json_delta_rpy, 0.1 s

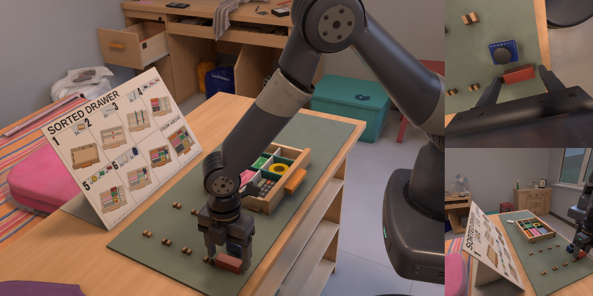R 494 168 40, 0 0 -100, -97 25 0, 76. Base. Camera 284 801 741, 26 -81 -53, -96 -26 -7

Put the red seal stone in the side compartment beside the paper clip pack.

{"arm": {"grip": 0.51}}
